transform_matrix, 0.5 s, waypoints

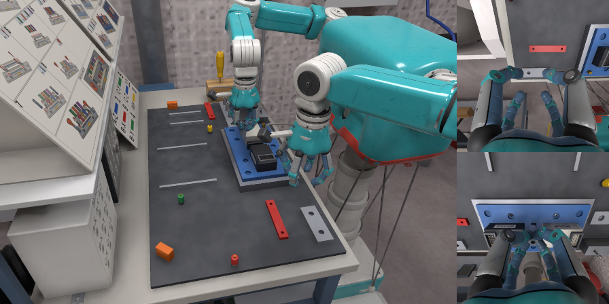R 415 1 133, 0 0 -100, -71 -70 1, 8, tips 0 -7 121, 8 0 121, 0 14 123, -13 0 123. L 370 310 199, 0 -1 -100, 69 -72 1, 44, tips 0 29 123, 28 0 123, 0 -28 123, -28 0 123. Base. Camera 625 780 636, -17 -79 -60, -98 21 1
right matrix: 0.703 -0.711 -0.005 0.415 -0.711 -0.703 -0.003 0.001 -0.002 0.005 -1.000 0.133; gripper: 0.008; thumb: 0.000 -0.007 0.121; index: 0.008 0.000 0.121; middle: 0.000 0.014 0.123; ring: -0.013 0.000 0.123
left matrix: 0.723 0.691 0.002 0.370 0.691 -0.723 -0.006 0.310 -0.002 0.006 -1.000 0.199; gripper: 0.044; thumb: 0.000 0.029 0.123; index: 0.028 0.000 0.123; middle: 0.000 -0.028 0.123; ring: -0.028 0.000 0.123
base: 0.000 0.000 0.000

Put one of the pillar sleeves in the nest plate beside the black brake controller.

right matrix: 0.704 -0.710 0.000 0.419 -0.710 -0.704 0.002 0.054 -0.002 -0.001 -1.000 0.098; gripper: 0.000; thumb: -0.001 0.000 0.117; index: -0.004 0.004 0.114; middle: -0.004 -0.009 0.108; ring: 0.010 0.003 0.108
left matrix: 0.723 0.691 0.002 0.370 0.691 -0.723 -0.007 0.309 -0.003 0.006 -1.000 0.199; thumb: 0.000 0.029 0.124; index: 0.029 0.000 0.123
